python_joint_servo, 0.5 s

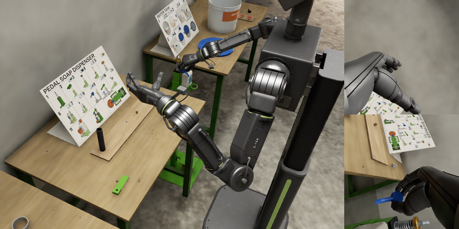R joints 40 60 -70 96 22 -18 22, 561 -273 945, 43 -11 -89, 70 66 26, 19, tips 13 22 104, 20 53 105, 5 53 105, -9 36 47, -18 35 43. L joints -2 31 48 130 85 -53 70, 429 366 1350, 55 -82 16, -83 -56 -6, 81, tips 13 10 103, 18 -89 104, 3 -89 105, -11 -90 102, -24 -88 86. Torso joints 868. Base. Camera 6 1090 1934, 31 -68 -67, -90 -43 3
right.servo_j([0.700, 1.054, -1.216, 1.673, 0.388, -0.312, 0.381])
right.gripper.move(0.019)
right.move_thumb(0.013, 0.022, 0.104)
right.move_index(0.020, 0.053, 0.105)
right.move_middle(0.005, 0.053, 0.105)
right.move_ring(-0.009, 0.036, 0.047)
right.move_little(-0.018, 0.035, 0.043)
left.servo_j([-0.028, 0.546, 0.829, 2.268, 1.487, -0.934, 1.215])
left.gripper.move(0.081)
left.move_thumb(0.013, 0.010, 0.103)
left.move_index(0.018, -0.089, 0.104)
left.move_middle(0.003, -0.089, 0.105)
left.move_ring(-0.011, -0.090, 0.102)
left.move_little(-0.024, -0.088, 0.086)
torso.move(0.868)
base.move(0.000, 0.000, 0.000)

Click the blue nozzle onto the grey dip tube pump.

right.servo_j([1.269, 1.132, -1.644, 1.545, 1.625, -0.521, -0.492])
right.gripper.move(0.004)
right.move_thumb(0.014, 0.037, 0.100)
right.move_index(0.019, 0.045, 0.102)
right.move_middle(0.005, 0.047, 0.102)
left.servo_j([-0.028, 0.546, 0.829, 2.269, 1.486, -0.934, 1.217])
